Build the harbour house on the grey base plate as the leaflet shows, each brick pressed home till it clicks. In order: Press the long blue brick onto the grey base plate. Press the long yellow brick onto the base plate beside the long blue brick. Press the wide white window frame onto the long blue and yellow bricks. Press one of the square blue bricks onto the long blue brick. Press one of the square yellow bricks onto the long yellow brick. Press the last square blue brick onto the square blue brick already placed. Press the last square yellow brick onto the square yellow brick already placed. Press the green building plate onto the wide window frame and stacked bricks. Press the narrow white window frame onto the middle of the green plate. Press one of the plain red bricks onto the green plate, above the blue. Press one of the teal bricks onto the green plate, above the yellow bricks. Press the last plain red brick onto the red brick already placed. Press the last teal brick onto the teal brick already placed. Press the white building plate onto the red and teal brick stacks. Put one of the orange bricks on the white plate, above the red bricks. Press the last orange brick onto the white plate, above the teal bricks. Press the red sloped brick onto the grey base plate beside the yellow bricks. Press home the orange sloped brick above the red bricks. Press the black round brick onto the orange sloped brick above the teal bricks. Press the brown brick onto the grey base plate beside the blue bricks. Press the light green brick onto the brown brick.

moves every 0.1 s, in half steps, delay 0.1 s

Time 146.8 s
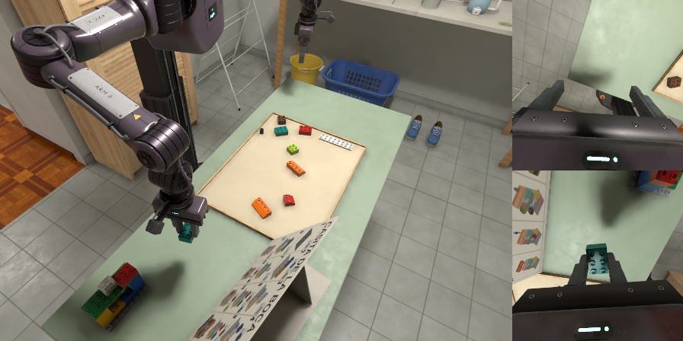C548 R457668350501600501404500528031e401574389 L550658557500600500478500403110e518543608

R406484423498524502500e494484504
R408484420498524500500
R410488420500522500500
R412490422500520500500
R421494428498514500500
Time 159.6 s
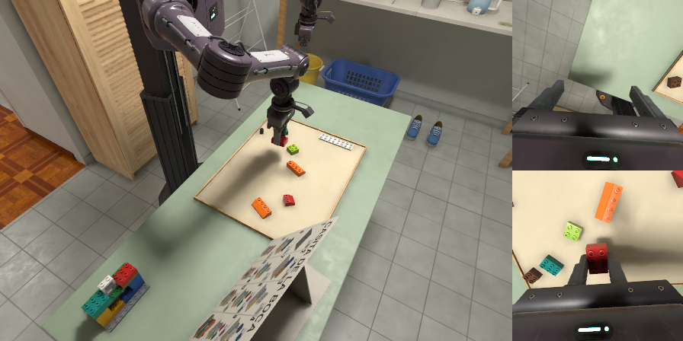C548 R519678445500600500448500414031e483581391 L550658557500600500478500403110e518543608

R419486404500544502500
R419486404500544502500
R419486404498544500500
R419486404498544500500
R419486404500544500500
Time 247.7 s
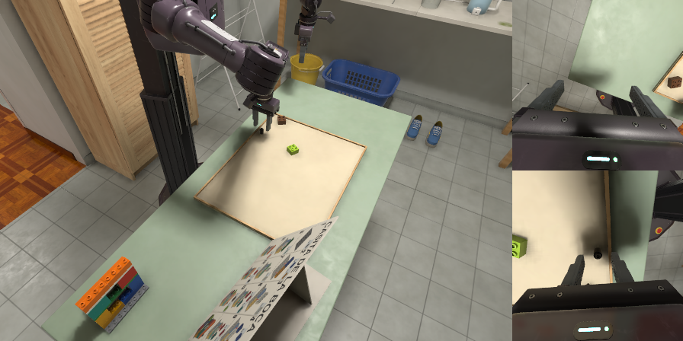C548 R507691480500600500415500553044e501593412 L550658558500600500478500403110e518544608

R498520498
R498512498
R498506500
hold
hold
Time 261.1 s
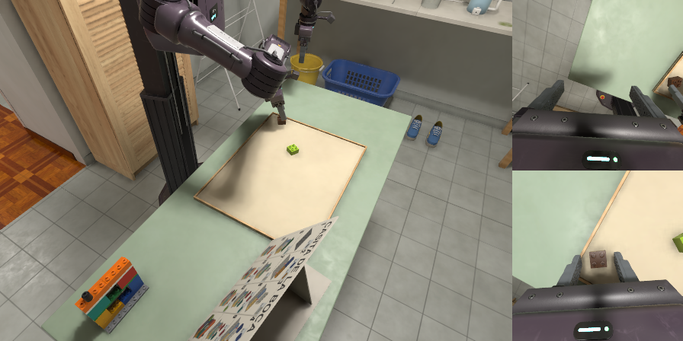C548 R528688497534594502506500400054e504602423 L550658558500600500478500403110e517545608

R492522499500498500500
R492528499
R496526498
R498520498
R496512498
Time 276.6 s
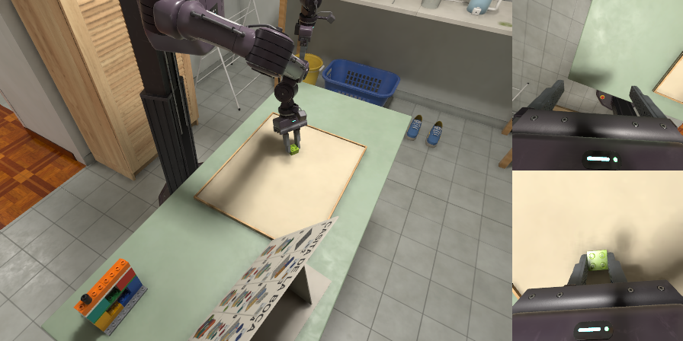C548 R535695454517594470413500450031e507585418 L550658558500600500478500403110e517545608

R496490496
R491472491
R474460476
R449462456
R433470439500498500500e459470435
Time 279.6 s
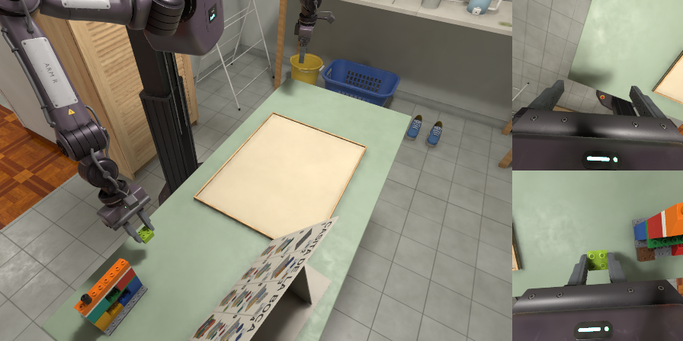C548 R425681353529594482445500416031e385554407 L550658557500600500478500403110e518545608

R437510436
R452516443500498500500
R467520454e510534477
R484522467
R495520482
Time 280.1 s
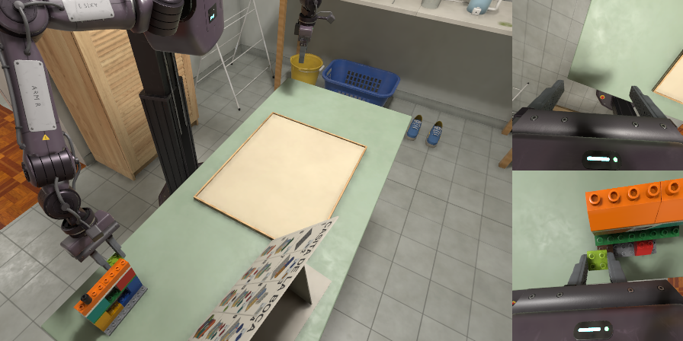C548 R413685339529594482447501415031e388560402 L550658557500600500478500403110e518545608

R499514492
hold
hold
hold
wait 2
R500498506
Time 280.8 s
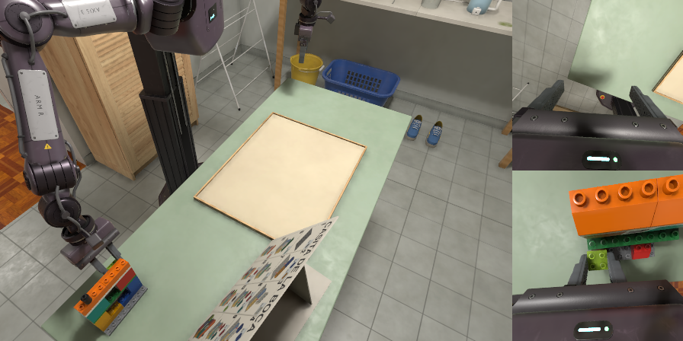C548 R414688337529594482447500415031e389563399 L550658557500600500478500403110e518544608

hold
hold
R498498500
R498502494500496500500
R497506490500492500500
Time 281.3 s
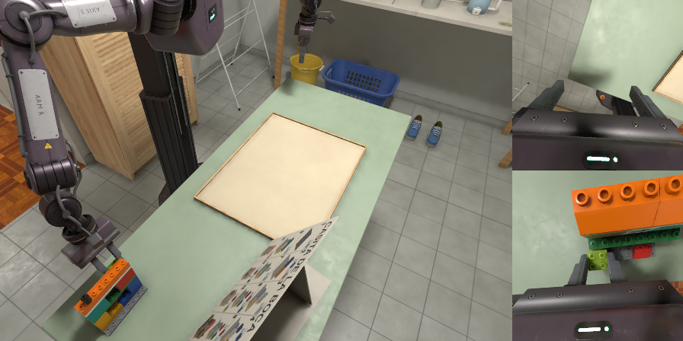C548 R414688337529594482447500415031e389563400 L550658557500600500478500403110e518544608

R498504494
R498502500
R498502502
R500502502
R500502502
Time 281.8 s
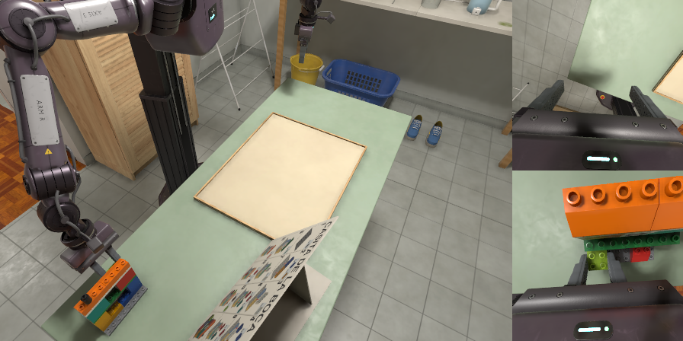C548 R413689335530594483450500413031e391565398 L550658557500600500478500403110e518544608

R498504502
R498508502
R498512502
R498516502
R498520502
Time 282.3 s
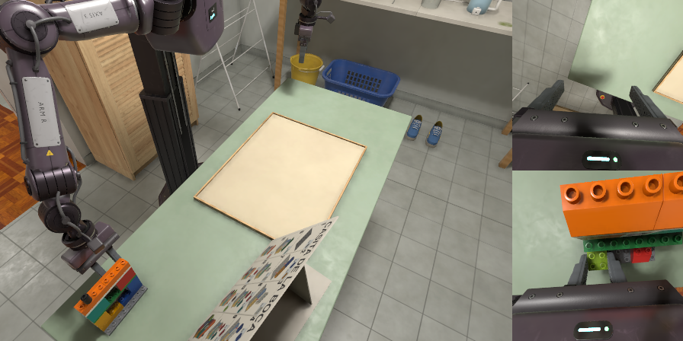C548 R413691335530594482450500413031e391566397 L550658558500600500478500403110e518544608

R498518502
R498516502
R498510502
R498502502
hold
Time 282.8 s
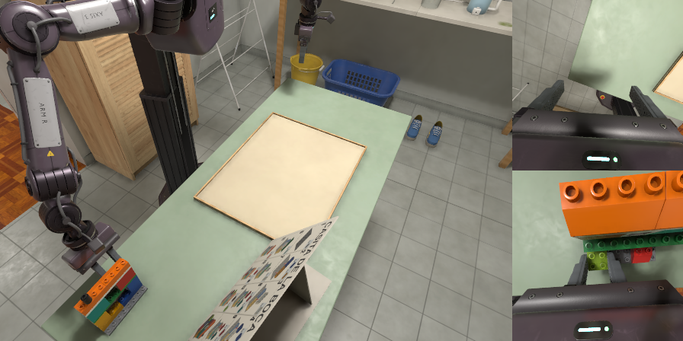C548 R413691335530594482450500413031e391566397 L550658557500600500478500403110e518545608

hold
hold
hold
R498498502500500500500
hold
hold
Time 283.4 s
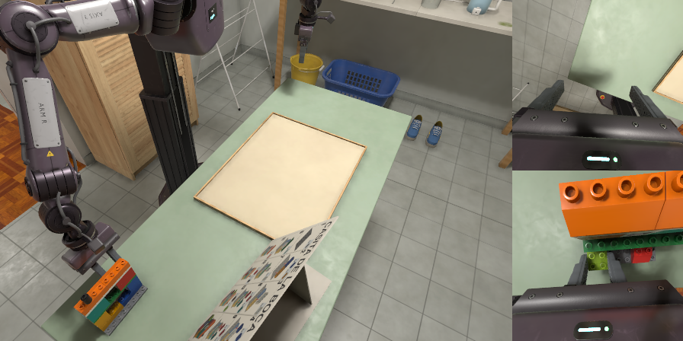C548 R413691335530594483450500413031e391566397 L550658557500600500478500403110e518544608

hold
R500498502500500500529
hold
hold
hold
hold
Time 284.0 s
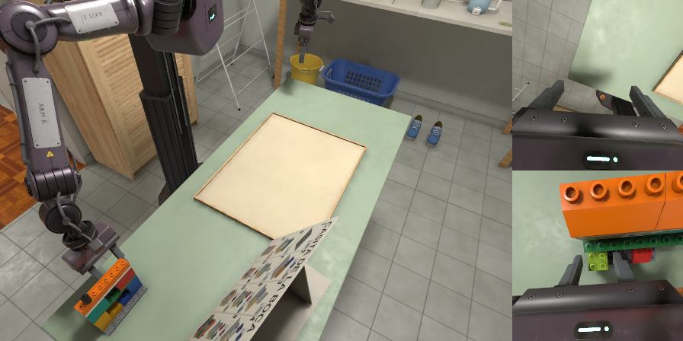C548 R414691335530594483450500413060e391566397 L550658557500600500478500403110e518544608

hold
hold
R492486505
R489468511
R486446523
R485428537
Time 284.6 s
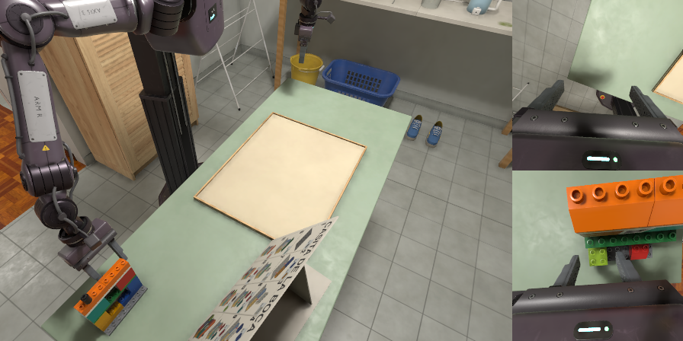C548 R412684337530594483450500413060e389560401 L550658557500600500478500403110e518544608

R488420551e476432552
R492422559e478432560
R496428558
R498438554e507432544
R499450546e520436529
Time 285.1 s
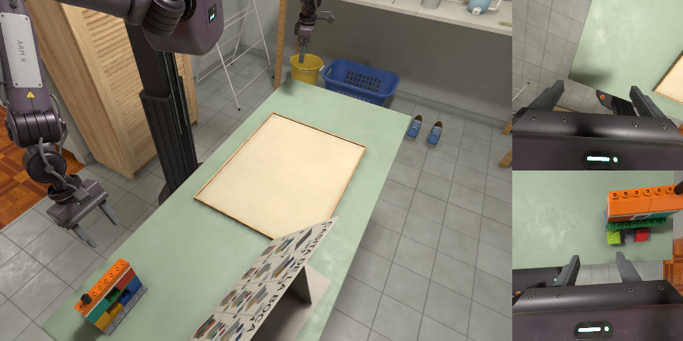C548 R410664352530594482450499413060e386540415 L550658557500600500478500403110e518545608

R501458536e518450525
R500470526e519462515
R497480518e526468500
R497488510e522480494
Re508492497
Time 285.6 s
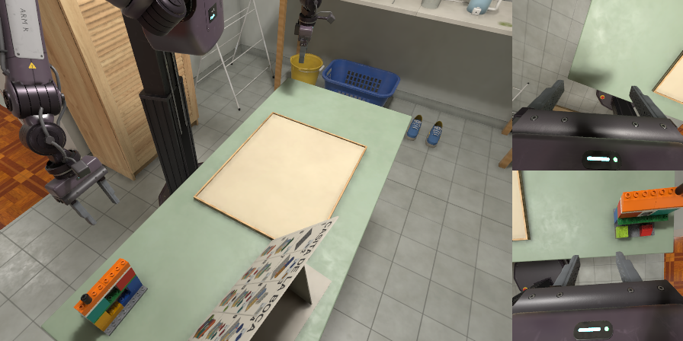C548 R410656358530594483450500413060e392530418 L550658557500600500478500403110e518544608

R498500502
hold
hold
hold
hold
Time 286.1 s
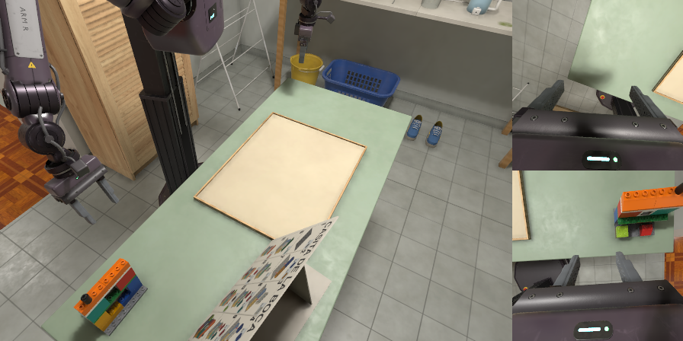C548 R410657359530594483450500413060e391530418 L550658557500600500478500403110e518544608

hold
hold
hold
hold
hold
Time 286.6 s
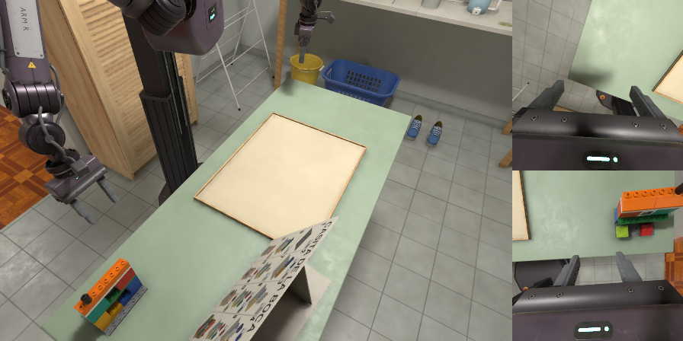C548 R410657359530594483450500413060e391530418 L550658557500600500478500403110e518544608

done
